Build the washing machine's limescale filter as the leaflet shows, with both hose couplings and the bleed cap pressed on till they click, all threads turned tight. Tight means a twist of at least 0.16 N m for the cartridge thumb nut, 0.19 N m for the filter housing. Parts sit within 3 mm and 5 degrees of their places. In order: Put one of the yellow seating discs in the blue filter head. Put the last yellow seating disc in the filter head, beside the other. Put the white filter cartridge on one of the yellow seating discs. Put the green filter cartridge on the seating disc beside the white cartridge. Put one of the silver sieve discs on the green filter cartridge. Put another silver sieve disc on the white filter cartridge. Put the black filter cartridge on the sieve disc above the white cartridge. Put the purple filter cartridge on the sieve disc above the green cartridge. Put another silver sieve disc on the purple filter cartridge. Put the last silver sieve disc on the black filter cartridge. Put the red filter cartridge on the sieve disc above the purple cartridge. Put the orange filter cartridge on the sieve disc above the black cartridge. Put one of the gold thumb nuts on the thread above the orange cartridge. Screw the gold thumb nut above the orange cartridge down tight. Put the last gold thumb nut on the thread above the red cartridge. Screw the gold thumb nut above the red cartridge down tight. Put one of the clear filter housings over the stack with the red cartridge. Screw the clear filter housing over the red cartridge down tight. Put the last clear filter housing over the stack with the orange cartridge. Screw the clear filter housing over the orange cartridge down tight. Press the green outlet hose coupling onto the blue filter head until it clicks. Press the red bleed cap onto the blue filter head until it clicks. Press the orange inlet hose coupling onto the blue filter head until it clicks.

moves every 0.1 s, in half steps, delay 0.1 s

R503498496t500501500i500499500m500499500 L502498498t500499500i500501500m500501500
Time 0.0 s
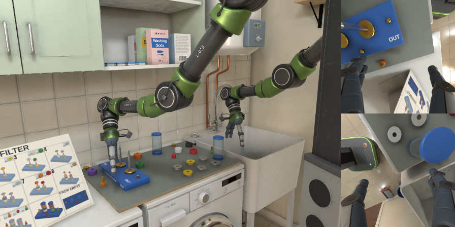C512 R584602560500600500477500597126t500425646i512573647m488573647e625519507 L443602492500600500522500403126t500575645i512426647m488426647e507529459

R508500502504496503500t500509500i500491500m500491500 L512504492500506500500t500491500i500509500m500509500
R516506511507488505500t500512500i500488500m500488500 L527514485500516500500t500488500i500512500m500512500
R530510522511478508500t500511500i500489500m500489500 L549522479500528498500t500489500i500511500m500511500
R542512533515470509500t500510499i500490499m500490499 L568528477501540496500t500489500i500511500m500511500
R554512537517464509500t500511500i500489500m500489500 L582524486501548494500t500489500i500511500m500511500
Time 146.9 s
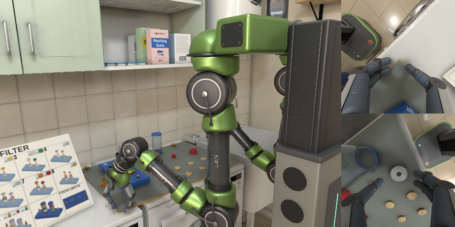C512 R558621554500600500522500403064t500459645i512540647m488540647e618616495 L454629458500600500402500520030t500524645i512477647m488476647e539616422

L555470554500498498500
L578474579
L597480599501496496500
L605486606
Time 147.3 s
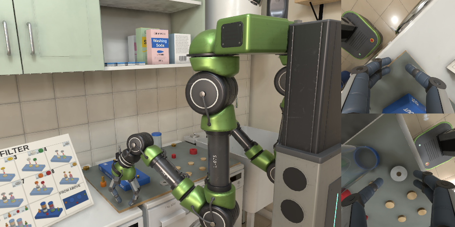C512 R558621554500600500522500403064t500459645i512540647m488540647e618616495 L462625466501600500402501519030t500524645i512477647m488476647e539616421

L611490611501496496500
L611492611501496496500
L613492612501494496500
L611494611
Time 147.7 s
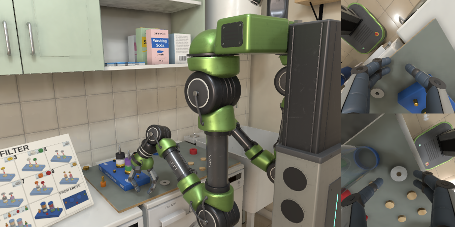C512 R558621554500600500522500403064t500459645i512540647m488540647e618616495 L479624483502600499402502517030t500524645i512477647m488476647e535616422

L607494609501496496500
L600494601499496496500
L584494582
L563494561
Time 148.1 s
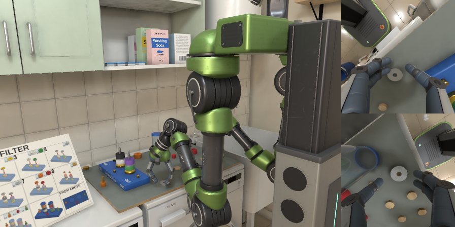C512 R558621554500600500522500403064t500459645i512540647m488540647e618616495 L495623499503600499401503515030t500524645i512477647m488476647e532616431

L540496536
hold
hold
L502498500502500498500
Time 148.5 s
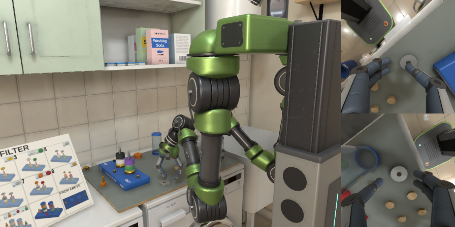C512 R558621554500600500522500403064t500459645i512540647m488540647e618616495 L501623505504600499401504514030t500524645i512477647m488476647e531616434

hold
hold
hold
L500510500
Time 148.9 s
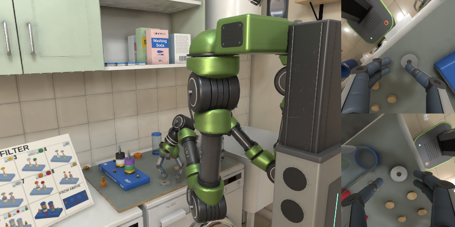C512 R558621554500600500522500403064t500459645i512540647m488540647e618616495 L501623505504600499401505514030t500524645i512477647m488476647e531616434

L500518502
L500526502
L500526502
L500522500
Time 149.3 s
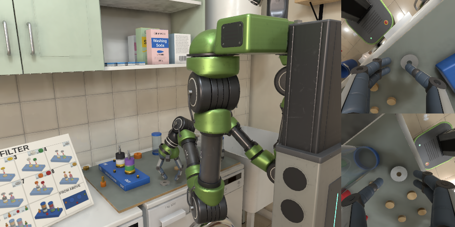C512 R558621554500600500522500403064t500459645i512540647m488540647e618616495 L501626506505600499401505514030t500524645i512477647m488476647e532616433

L500518498
L500514498
L500510498
hold
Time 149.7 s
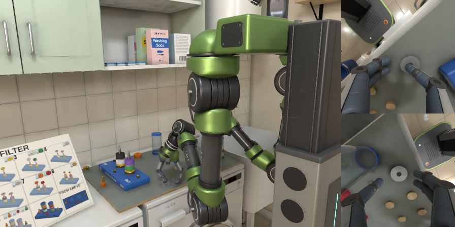C512 R558621554500600500522500403064t500459645i512540647m488540647e618616495 L501628506505600499401505514030t500524645i512477647m488476647e532616431

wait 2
Lt500501501
hold
L496500491
L486500479
L471500462
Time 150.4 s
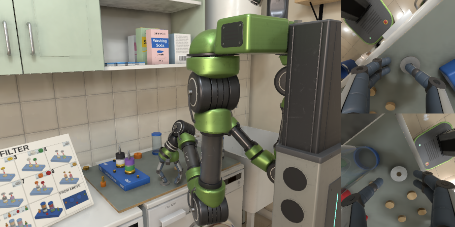C512 R558621554500600500522500403064t500459645i512540647m488540647e618616495 L500629505504600500401504514031t500524646i512477647m488476647e532616430

L456500442
L445500428t500501500
L438500421
L437500418
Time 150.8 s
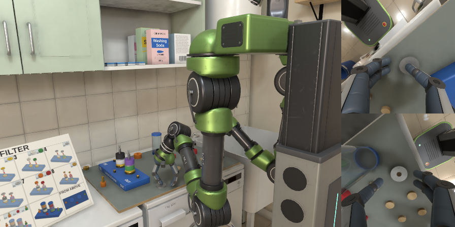C512 R558621554500600500522500403064t500459645i512540647m488540647e618616495 L493629496505600500401505514030t500524646i512477647m488476647e534616424

L435500418
L437500418t500501500
L437500416
L437500416
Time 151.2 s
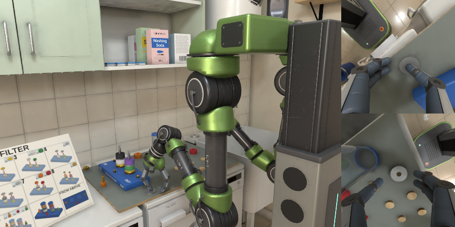C512 R558621554500600500522500403064t500459645i512540647m488540647e618616495 L484629485505600500401505514030t500524645i512477647m488476647e537616419

L437500416
L437500418
L435500418
L435500418
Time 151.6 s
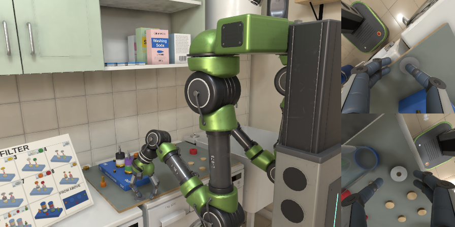C512 R558621554500600500522500403064t500459645i512540647m488540647e618616495 L474629473505600500401505514031t500524645i512477647m488476647e541615418

L437500418
L441498425
L453498438
L466496455
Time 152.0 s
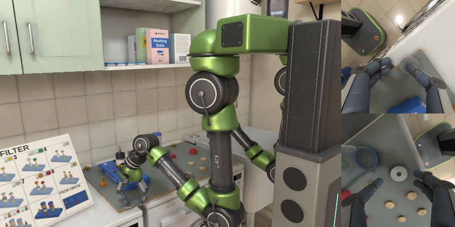C512 R558621554500600500522500403064t500459645i512540647m488540647e618616495 L464629462505600500401505514031t500524645i512477647m488476647e542616420

L481494474
L493488486
L499484496
L494486499500502502500t500499500
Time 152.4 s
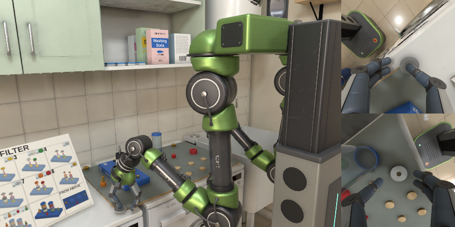C512 R558621554500600500522500403064t500459645i512540647m488540647e618616495 L460628457505600500401505514031t500525646i512477647m488476647e541616421

L484490501499504504500
L473496503501508506500
L465498503500510508500
L469500502
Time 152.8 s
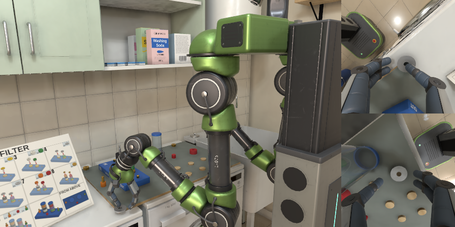C512 R558621554500600500522500403064t500459645i512540647m488540647e618616495 L458627458503600500401503517030t500524646i512477647m488476647e539616423

L479500502501506504500
hold
hold
L500498498
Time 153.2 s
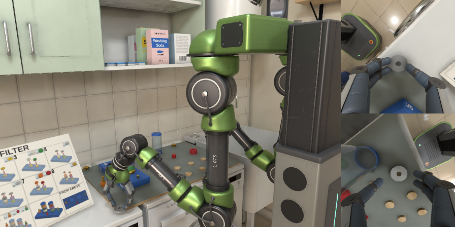C512 R558621554500600500522500403064t500459645i512540647m488540647e618616495 L454627458500600500402500520030t500524646i512477647m488476647e537616423

hold
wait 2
L502500500t500509500i500492500m500492500
L504504501i500491500
L504506501
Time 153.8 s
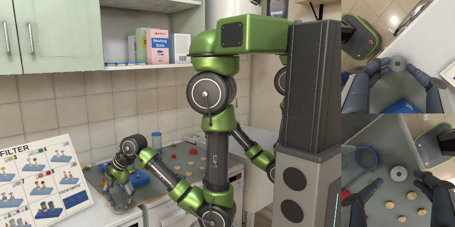C512 R558621554500600500522500403064t500459645i512540647m488540647e618616495 L454627458500600500402500520041t500530646i512472647m488472647e538616423

L504510499
L502514498
L502518498
L500518500
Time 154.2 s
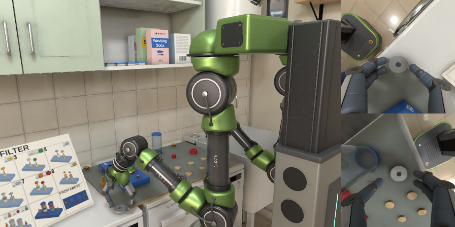C512 R558621554500600500522500403064t500459645i512540647m488540647e618616495 L454629458500600500402500520047t500533646i512468647m488468647e539616423

L500516500
L500510500
L502506498
hold
